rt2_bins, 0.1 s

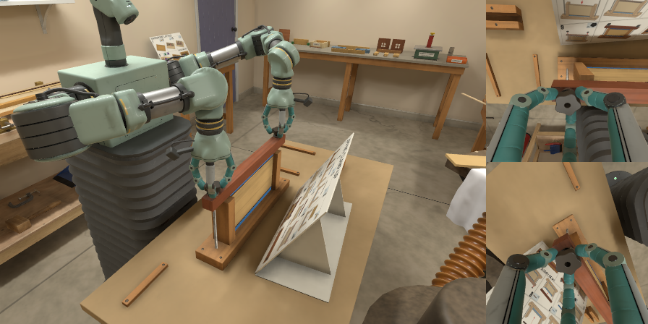R 472 -135 235, 0 0 -100, -50 86 0, 34, tips 0 -25 146, 26 8 146, -18 15 146. L 472 248 235, 1 0 -100, 53 -85 0, 34, tips 0 23 147, 18 -14 146, -28 -8 147. Base. Camera 837 -619 651, -44 75 -50, 86 50 0

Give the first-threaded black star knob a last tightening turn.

0 128 128 129 128 128 128 188 128 127 128 129 129 128 127 129 128 128 128 129 128 128 128 187 128 129 128 129 128 128 127 127 128 128 128 128
